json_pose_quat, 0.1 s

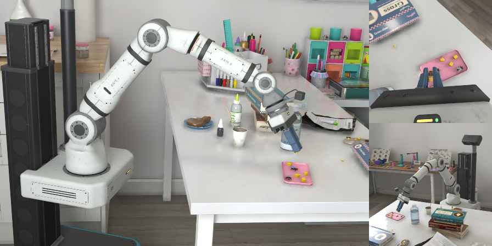R 770 12 72, 54 -10 -84, -19 -98 -1, 11. Base. Camera 827 -1571 662, -24 91 -32, 96 27 4
{"arm": {"position": [0.770, 0.012, 0.072], "rotation": [0.024, 0.954, -0.093, 0.284], "gripper": 0.011}, "base": [0.000, 0.000, 0.000]}

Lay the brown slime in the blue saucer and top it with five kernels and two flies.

{"arm": {"position": [0.716, 0.008, 0.076], "rotation": [0.018, 0.957, -0.072, 0.280], "gripper": 0.008}}
